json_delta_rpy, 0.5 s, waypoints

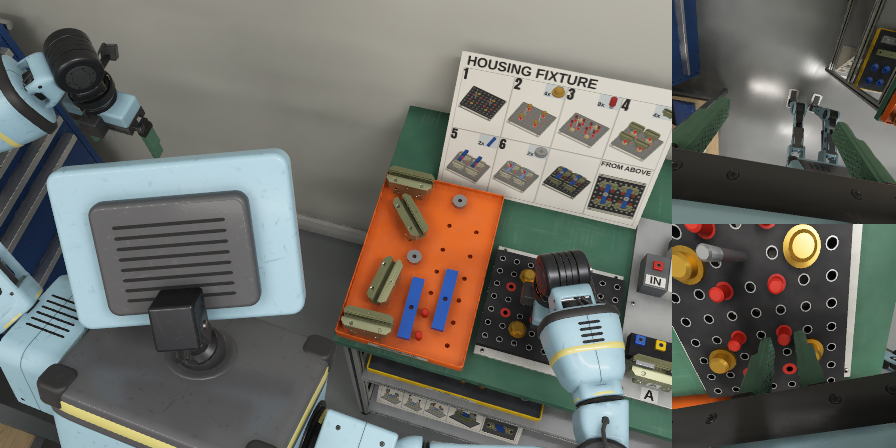R 451 -462 62, 1 0 -100, -99 -13 -1, 22. L 414 293 361, 0 0 -100, 0 -100 0, 110. Base. Camera -37 -343 1294, 40 22 -89, 35 -93 -8

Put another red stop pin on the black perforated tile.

{"right": {"position": {"x": -9.7, "y": 38.1, "z": 73.0}, "rotation": {"roll": 0.2, "pitch": 0.5, "yaw": 0.0}}, "left": {"position": {"x": -0.2, "y": 0.2, "z": 0.0}}, "base": {"forward": 0.0, "left": 0.2, "turn_left": 0.0}}
